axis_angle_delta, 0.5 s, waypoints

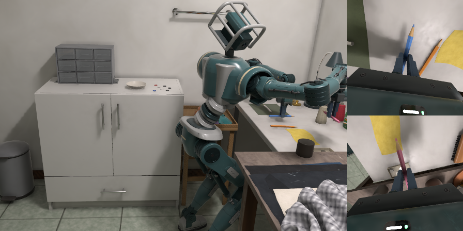R 360 -392 933, 0 1 -100, 95 -32 0, 12. L 388 -44 805, 0 0 -100, -32 -95 0, 12. Base. Camera -842 -1400 1416, 36 87 -35, 93 -37 4

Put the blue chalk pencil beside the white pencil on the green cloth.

right position: 0.0 0.0 0.0; gripper: 0.9
left position: 1.5 6.4 0.3; rotation: 0.00 0.01 1.00 30.7; gripper: 0.9
base: 0.0 0.0 0.0
